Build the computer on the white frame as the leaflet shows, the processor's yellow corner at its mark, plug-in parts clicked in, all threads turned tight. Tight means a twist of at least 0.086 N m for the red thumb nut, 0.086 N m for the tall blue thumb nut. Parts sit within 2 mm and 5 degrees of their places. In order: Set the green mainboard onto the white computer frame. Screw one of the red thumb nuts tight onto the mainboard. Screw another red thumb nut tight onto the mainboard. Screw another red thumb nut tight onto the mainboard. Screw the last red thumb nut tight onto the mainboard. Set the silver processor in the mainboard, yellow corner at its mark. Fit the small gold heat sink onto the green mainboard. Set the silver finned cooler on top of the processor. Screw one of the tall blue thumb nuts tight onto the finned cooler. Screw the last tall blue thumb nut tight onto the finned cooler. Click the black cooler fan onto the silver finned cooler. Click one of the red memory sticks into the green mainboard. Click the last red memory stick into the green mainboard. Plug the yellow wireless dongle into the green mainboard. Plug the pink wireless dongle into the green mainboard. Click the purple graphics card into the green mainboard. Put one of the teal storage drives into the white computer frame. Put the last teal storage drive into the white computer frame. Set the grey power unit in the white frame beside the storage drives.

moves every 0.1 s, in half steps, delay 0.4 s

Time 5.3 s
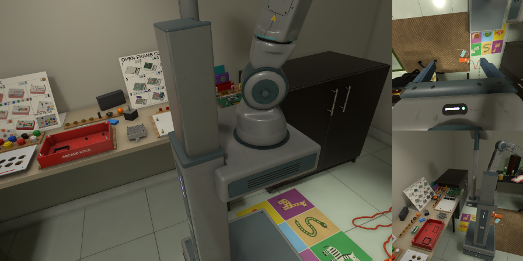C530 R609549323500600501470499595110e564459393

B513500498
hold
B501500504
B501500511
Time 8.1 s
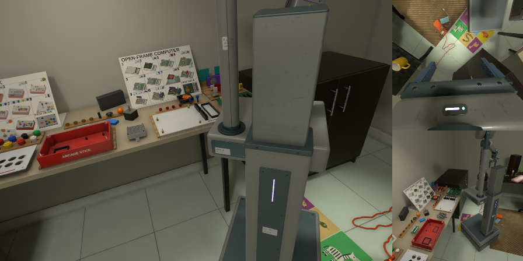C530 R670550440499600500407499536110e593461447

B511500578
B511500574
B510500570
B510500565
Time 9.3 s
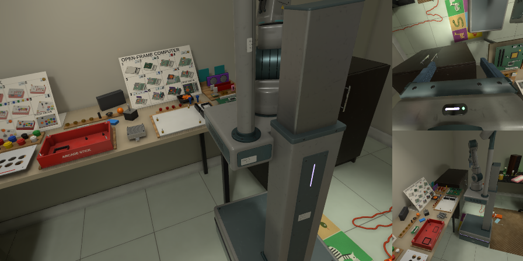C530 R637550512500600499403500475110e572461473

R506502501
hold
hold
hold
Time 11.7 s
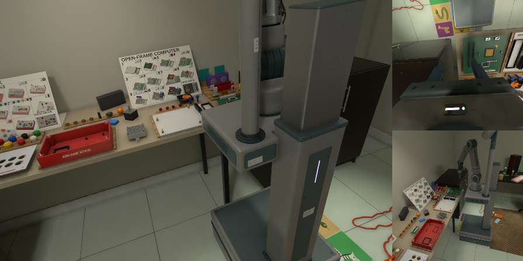C530 R575582520500600499405500468065e556458469

R415570502502502501500
R431570502
R451566500
R476558502499500502500
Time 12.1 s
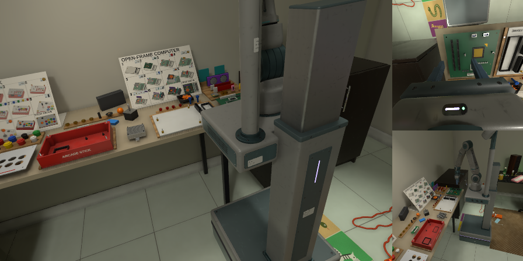C530 R556596521500600499405500468065e550462480

R492546502
R501528503
hold
hold
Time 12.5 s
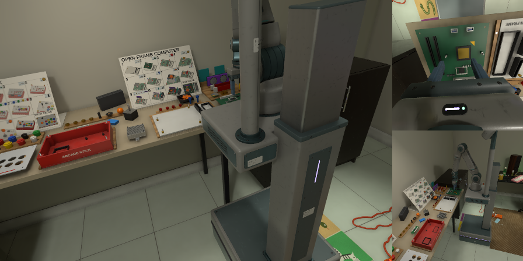C530 R540609521500600499405500469065e543468493

hold
hold
hold
R504506500
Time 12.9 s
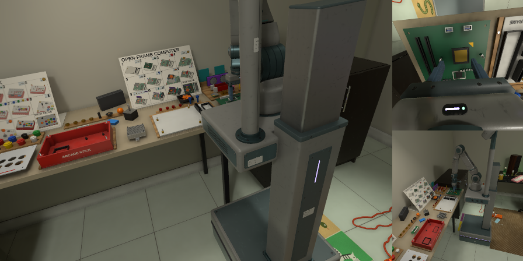C530 R539615521500600499405499469065e543472499

R506508501
hold
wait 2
R495512501
R487520502
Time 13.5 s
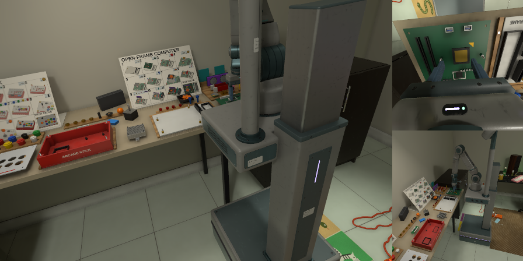C530 R539615521500600499405499469065e543472499

R487528502502502501500
R493530500
R498526499
R500520500
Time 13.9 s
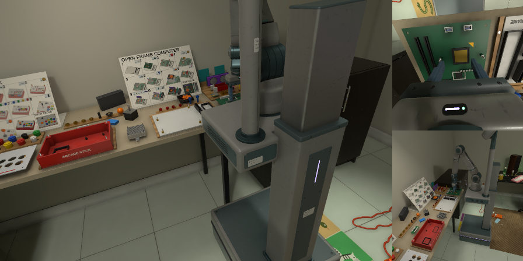C530 R538617521500600499405499469065e543473500

R502514501
hold
hold
hold
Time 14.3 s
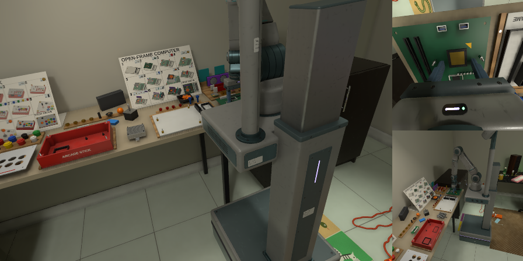C530 R536621521499600500405499469065e543476505

R504504500500500500460
R503504499500500500460
R503504499500500500460
R503504499499500502490
R502496501499500502490
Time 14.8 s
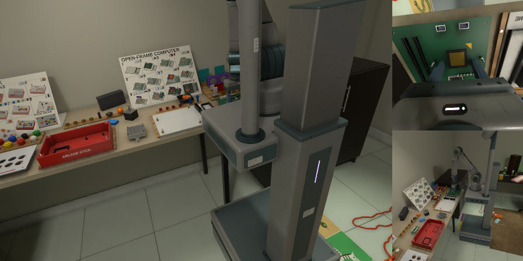C530 R536622521499600500405499469065e543477506

R502480501500500500490
R497466498500500500500
R489460495
R468464490
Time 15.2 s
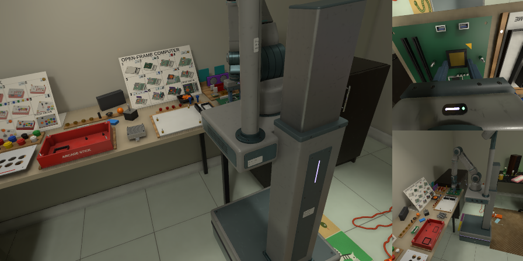C530 R536622521499600500405499469046e543477506

R444474485
R420486477
R407496476
R402500473e394508440
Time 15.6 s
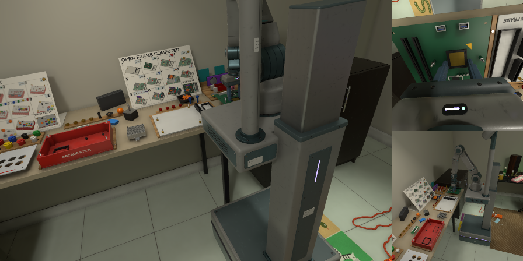C530 R534615520499600500405499470046e541473499

R400502472
R398502471
R398502471
R398500471
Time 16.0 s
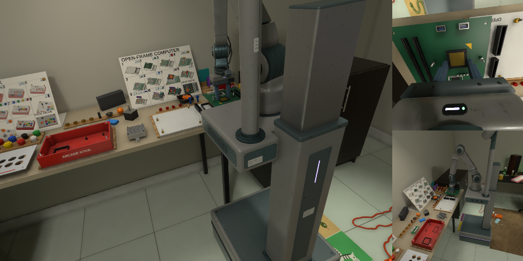C530 R517612516500600500405500470046e530470490

R398500471
R399500474
R399502474
R399502474497500501500
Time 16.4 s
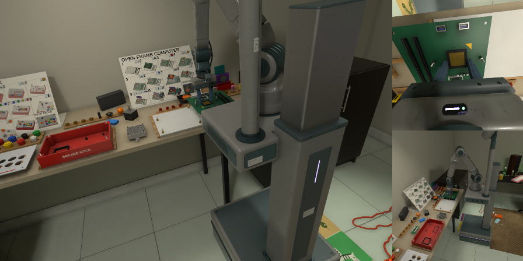C530 R495612510500600500405500470046e515471481

R400500472
R410506476
R426518479
R450528486
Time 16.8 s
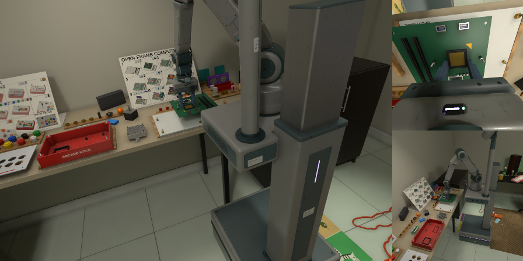C530 R473612504500600500405500470046e504474471

R475530494
R495526501
R503516502
R503506502
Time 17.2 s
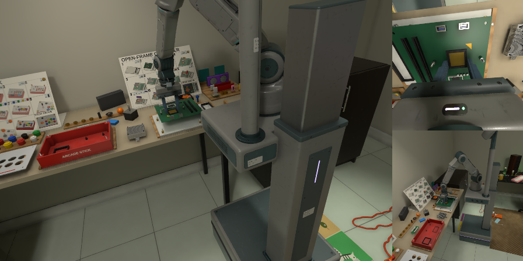C530 R455614499500600499405500470046e494480465

hold
hold
R509502494502500501500
R512502484
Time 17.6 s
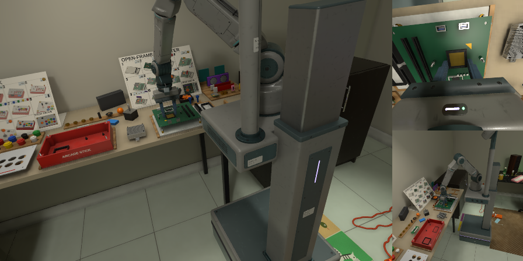C530 R453618499500600499405499470046e490484466

R511506486
R506510494
R504516500
R504516500
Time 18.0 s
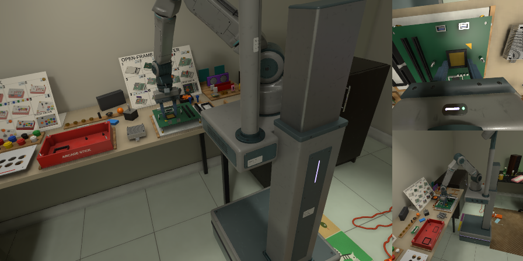C530 R454619498499600500405499470046e490483466

R504516500
R504516500
hold
hold
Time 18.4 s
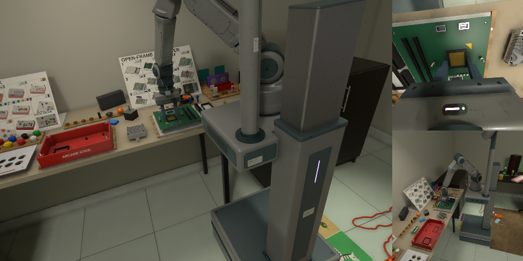C530 R454621496499600500405499469046e490484466

hold
R503504502501500503511
hold
hold
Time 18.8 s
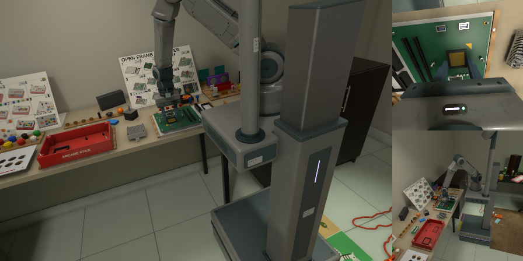C530 R454623496500600500405500469046e488485467

hold
R504494500
R504478500
R502458504
R500442507500496500500
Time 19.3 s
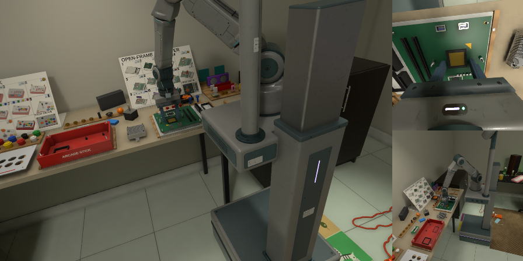C530 R454623496499600501405500469057e489485467

R493442524500482500473e502492471
R481458547500460500500
R468480572498438499500
R458500592498424499500
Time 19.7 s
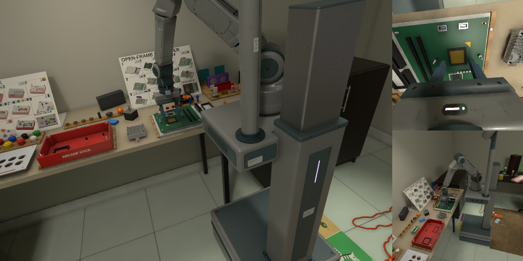C530 R454618496499600501405499469057e491482465

R456512600500416500500
R455514601500414500500
R458518592500414500500
R467528578502414501500
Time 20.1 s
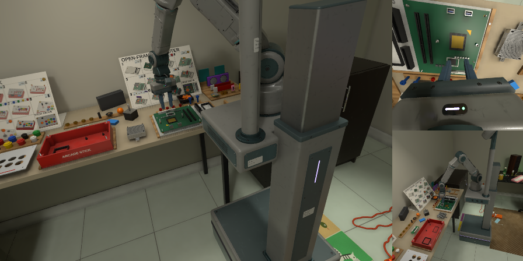C530 R450609505499600500416499446030e494480467

R478536552501426503500
R491534527501444503500
R499526509502466501500
hold
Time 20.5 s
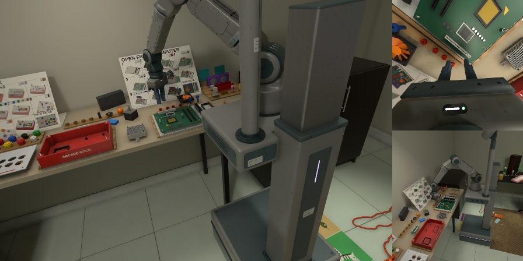C530 R441611525500600499462499407030e492490484

hold
hold
hold
hold
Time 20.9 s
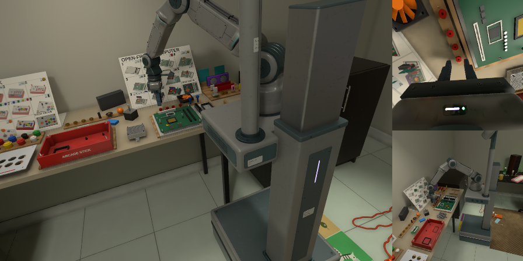C530 R437618532500600499504499400030e492497493

hold
R503500499
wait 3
R500518500
R498534496498500499500
R499538497
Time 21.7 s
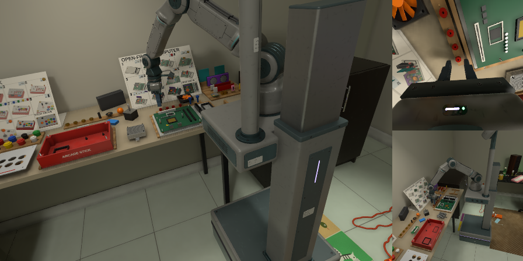C530 R437618531500600500504500400030e491497493

R500530500
R503516502
R504508500499500502470
Re475518483
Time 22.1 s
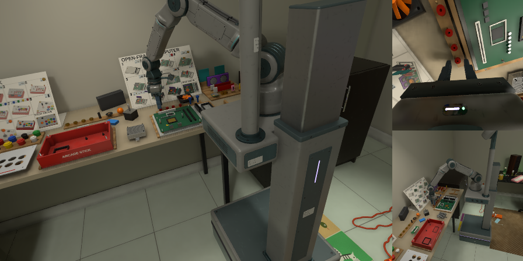C530 R437622531500600499504499400030e490499493

hold
hold
R502500501
R502486501500500500500
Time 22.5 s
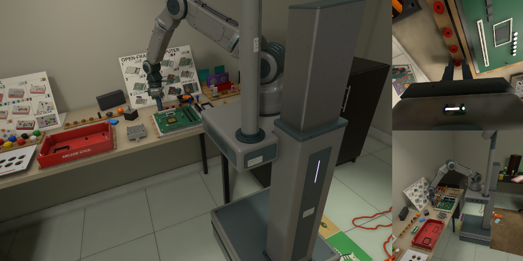C530 R437625531500600499504499400014e489501494

R503470499500498500500
R503456495500492500500
R505452489500482500500
R507458474500462500500
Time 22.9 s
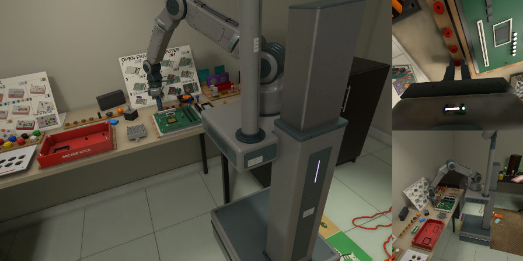C530 R437624531500600498504498400014e488501494

R511468460500442500500
R513482445500420500500
R513492436500406500500
R513498428500400500500
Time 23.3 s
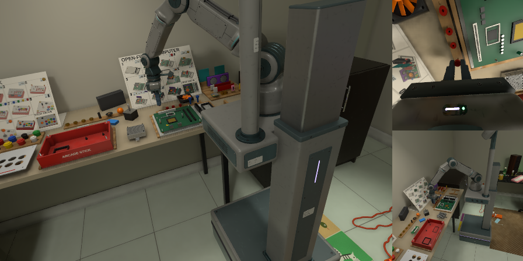C530 R437615529500600499514499401014e491496491

R513498428500398500500
R516498428500396500500
R516498428499396502500
R515498429499396502500
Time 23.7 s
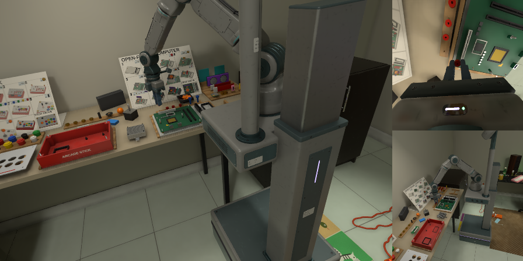C530 R439612517501600499567499426014e496489489

R515498429499398502500
R515498429500398500500e483504485
R515498429500396500500
R513498428499396502500
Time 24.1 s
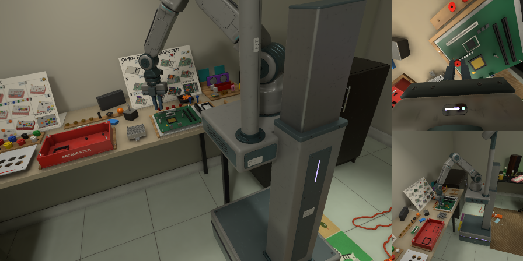C530 R441611502501600499600499491014e501485488

R514500431499398502500
R515502437499398502500
R514508443500398500500
R511518460500402500500
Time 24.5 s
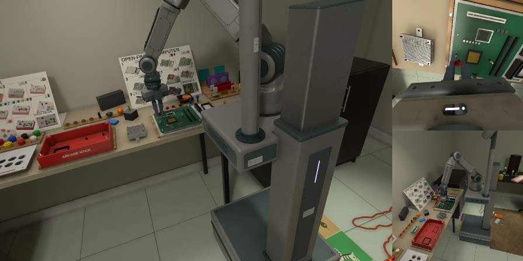C530 R443610487501600500579500561014e503482487

R507526476499412502500
R505526491499434502500e469548532
R504520498499456502500e472548534
R502512501500478500500e476542528
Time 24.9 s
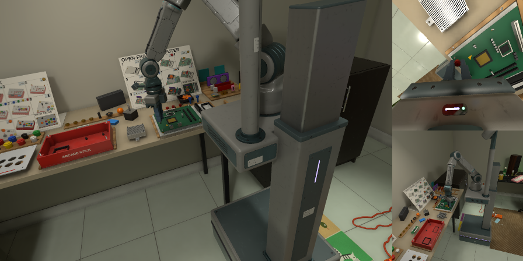C530 R446611474500600500517500599014e504482488

R501506503502490501500e476534516
hold
R503500502
hold
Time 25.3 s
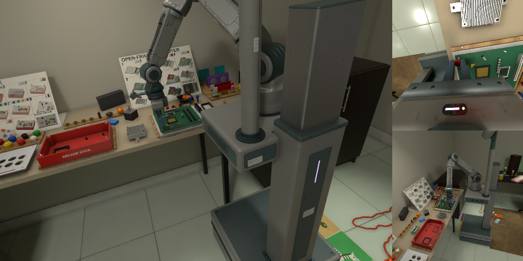C530 R446615472500600499474501597014e503487495

hold
R502506504
R503512507
R504512505
R503510502
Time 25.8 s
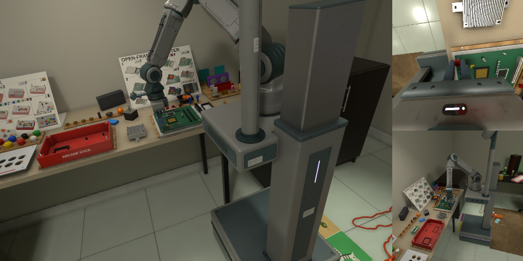C530 R446616472500600500472500596014e503489497

R502508501
R502510501
R502510501
R502510501
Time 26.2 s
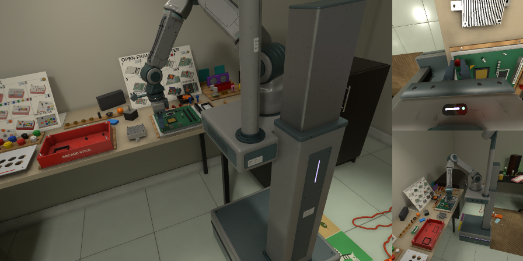C530 R446617473500600500472500596014e503490498

R502510501501500498500
R502508501501508498500
R504504500500546500500
R503502499499588502500
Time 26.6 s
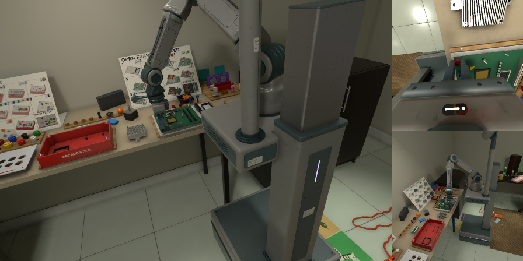C530 R446619472500600500472500596014e502490498

R503502499500612500500
R503502499500616500500
R503502499500616500500
R501502498498616499500
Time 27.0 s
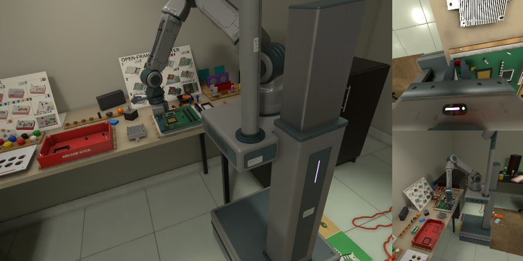C530 R446620472500600500484500599014e500491496

R501502498498616499500
R501502498500614500500
R501502498500614500500e463506445
R501502498500616500500
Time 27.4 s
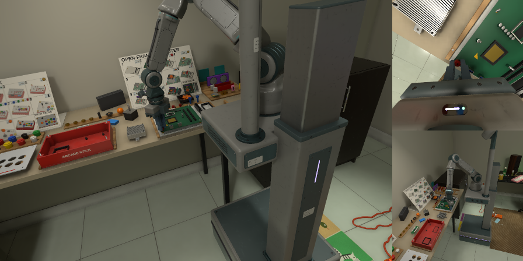C530 R446620472500600500561500579014e497487488

R500502500500616500500
R500502500498616499500
R500502500498616499500
R500502500500616500500
